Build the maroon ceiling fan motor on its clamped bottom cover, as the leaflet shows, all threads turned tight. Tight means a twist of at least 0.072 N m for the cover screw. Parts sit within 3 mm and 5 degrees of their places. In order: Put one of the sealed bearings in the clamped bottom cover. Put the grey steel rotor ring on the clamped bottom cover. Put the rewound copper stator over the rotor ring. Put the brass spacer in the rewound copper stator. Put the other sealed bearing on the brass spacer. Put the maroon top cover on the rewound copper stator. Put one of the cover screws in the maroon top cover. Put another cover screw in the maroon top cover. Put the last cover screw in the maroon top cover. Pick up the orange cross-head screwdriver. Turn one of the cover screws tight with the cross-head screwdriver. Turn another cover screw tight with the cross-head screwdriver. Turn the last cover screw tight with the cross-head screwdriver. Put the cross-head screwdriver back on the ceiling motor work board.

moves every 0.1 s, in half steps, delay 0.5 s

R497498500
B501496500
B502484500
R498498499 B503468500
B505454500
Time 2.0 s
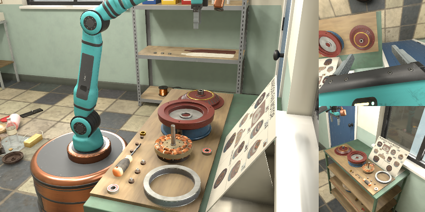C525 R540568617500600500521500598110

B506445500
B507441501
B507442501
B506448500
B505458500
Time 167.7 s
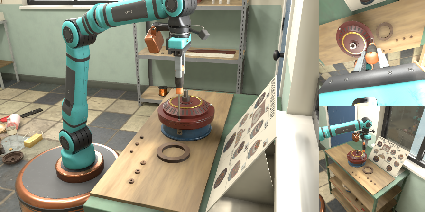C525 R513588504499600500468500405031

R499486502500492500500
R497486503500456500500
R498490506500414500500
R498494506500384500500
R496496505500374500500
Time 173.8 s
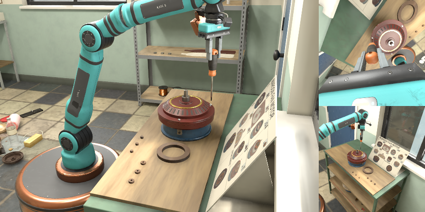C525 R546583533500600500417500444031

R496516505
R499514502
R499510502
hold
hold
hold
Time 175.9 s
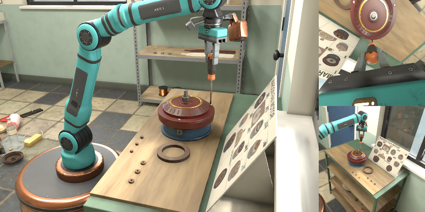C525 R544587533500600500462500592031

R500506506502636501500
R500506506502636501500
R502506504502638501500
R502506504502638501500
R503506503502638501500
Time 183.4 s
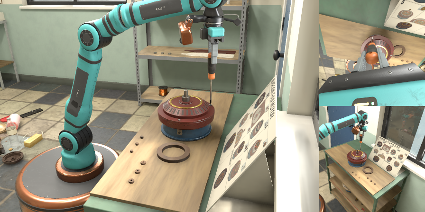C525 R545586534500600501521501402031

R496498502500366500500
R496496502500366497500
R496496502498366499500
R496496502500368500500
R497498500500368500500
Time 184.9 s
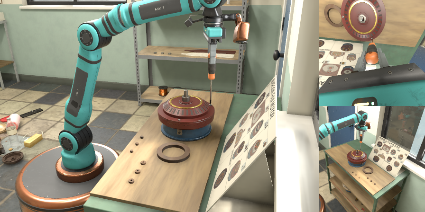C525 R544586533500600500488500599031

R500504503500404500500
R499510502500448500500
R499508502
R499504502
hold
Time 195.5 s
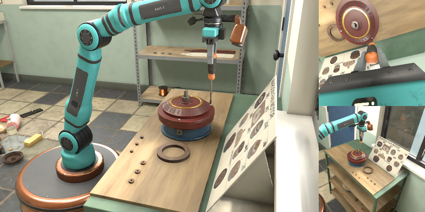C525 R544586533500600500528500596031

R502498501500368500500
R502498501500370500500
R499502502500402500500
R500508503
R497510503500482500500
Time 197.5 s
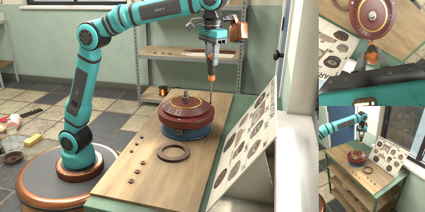C525 R544587533500600500465500594031

R499500504502558501500
R498500506500586500500
R498500506502614501500
R499500504502630501500
R500500506502634501500
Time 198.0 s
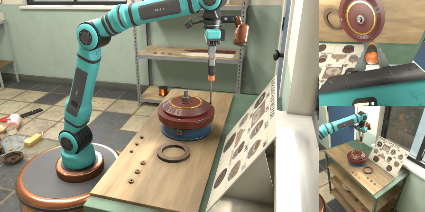C525 R544588533500600500510500600031

R500500506502634501500
R500502506502636501500
R502502504502636501500
R502502504502636501500
R503502503502634501500
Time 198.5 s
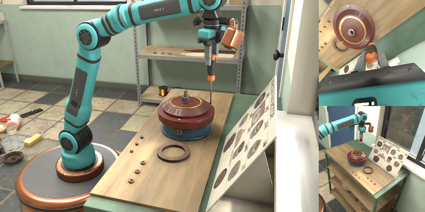C525 R544588533500600500574500567031

R502502501502634501500
R502502501503634500500
R502502501503636500500
R502502501500636500500
R500500500500634500500
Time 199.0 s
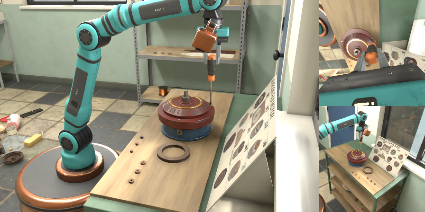C525 R545588534500600500596500472031

R500496500501602498500
R497488500
R499486502501488498500
R497488503501428498500
R496494505500388500500
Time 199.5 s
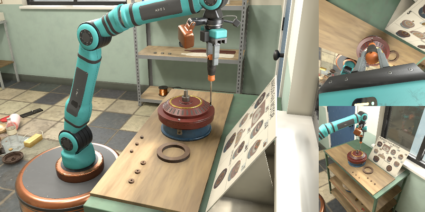C525 R545588534500600499526499403031

R496496505500370500500
R496496505497368500500
R496496505498366499500
R495496503498368499500
R495496503500366500500
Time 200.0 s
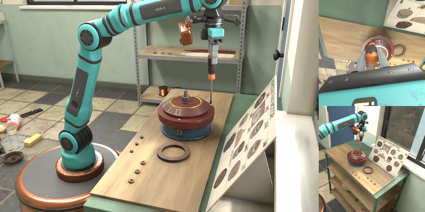C525 R545586533501600501518500402031

R496496502500366500500
R496498502500366500500
R496498502498368499500
R494496500498368499500
R497496500498366499500
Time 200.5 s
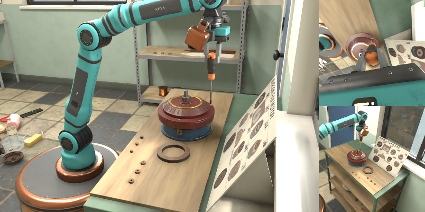C525 R545586534500600501593500463031

R497496500500366500500
R498498499500366500500
R497496500501368498500
R498496499501366498500
R498496499500366500500
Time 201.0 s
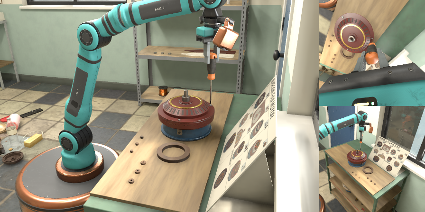C525 R544586534500600500581500559031

R500498500500366500500
R500498500500368500500
R500496500500368500500
R500496500500366500500
R500496503500366500500
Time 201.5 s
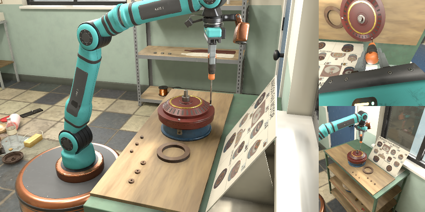C525 R544586533500600500491500600031

R500502503500394500500
R500508503500438500500
R499510502
hold
hold
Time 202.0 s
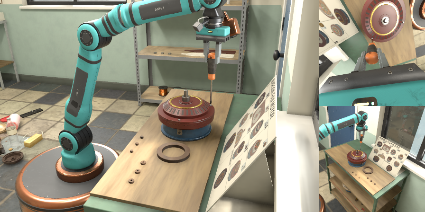C525 R545586532500600500411500545031

hold
R497500503500546500500
R497502503500590500500
R497502503500626500500
R497502503502634501500
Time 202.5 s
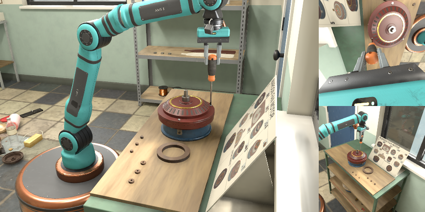C525 R545588532500600500400500509031

R496502505502636501500
R496502505500636500500
R495502506500636500500
R498502506500636500500
R498502506502636501500
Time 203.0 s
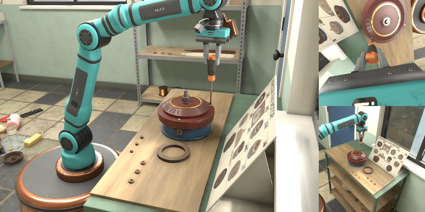C525 R544588533500600500418500557031

R499502504502634501500
R499502504502634501500
R500502506502636501500
R500502506502636501500
R500502506500636500500
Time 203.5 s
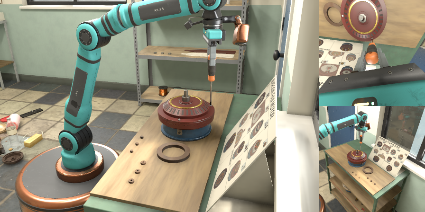C525 R544588533500600500506500600031

R500502506500636500500
R502502504502636501500
R503502503502636501500
R503502503502636501500
R503502503502636501500
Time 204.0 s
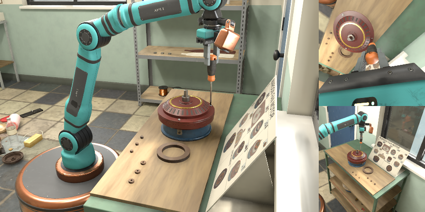C525 R544588533500600500588500547031

R502502501500636500500
R502502501501636498500
R500502500501636498500
R500500500501630498500
R500494500503594500500
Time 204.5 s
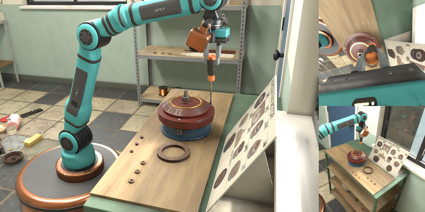C525 R545588534500600500586500450031

R500488500502546501500
R499486502503478500500
R496488505501422498500
R496494505500386497500
R496496505498374499500
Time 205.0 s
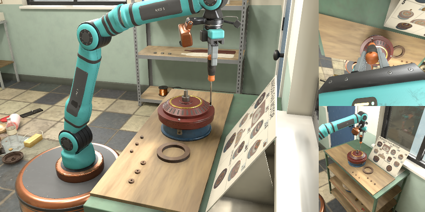C525 R545588533500600499504499400031

R496496505497372500500
R496498505497372500500
R495498503498372499500
R495498503500376500500
R496502502500412500500
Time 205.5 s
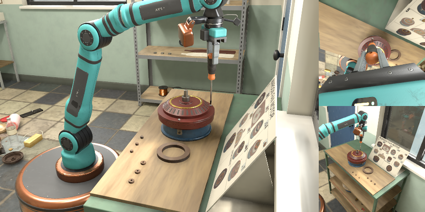C525 R545586534501600501539500408031

R497510503500454500500
R499510502
hold
hold
hold
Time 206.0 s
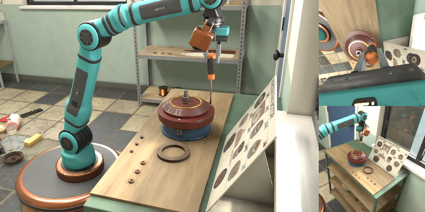C525 R545587534500600500598500479031

R500502503500544500500
R500502503500588500500
R500502503500620500500
R502502501500628500500
R503502500502630501500
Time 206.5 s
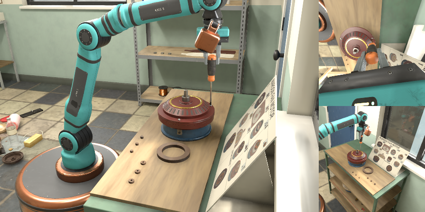C525 R544588534500600500600500491031

R497496503500462500500
hold
R495496503
hold
hold
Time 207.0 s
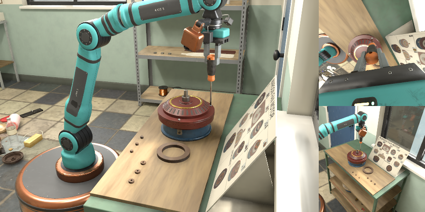C525 R545588534501600499572499430031

hold
R499498502500512500500
R502500501500526500500
R502500501502534501500
R502500501502534501500
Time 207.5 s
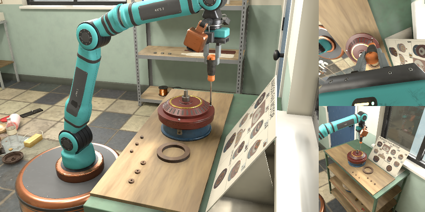C525 R545588534501600500587499451031

R499500502500522500500
R499500502500512500500
hold
hold
hold
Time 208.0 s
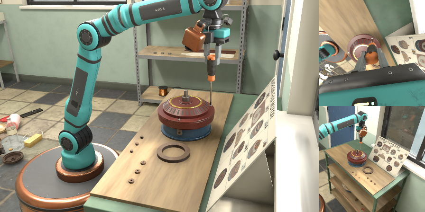C525 R545588534500600500579500439031

R497498503500492500500
R496494502500484500500
R496486502500484500500
R495478503500488500500
R493470505498478499500
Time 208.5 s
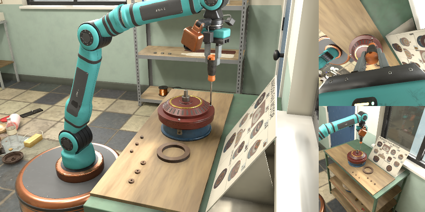C525 R545588534500600500575500434031

R492468506500460500500
R483464507500426500500
R474464509500400500500
R465464512500380500500
R461462514498374499500
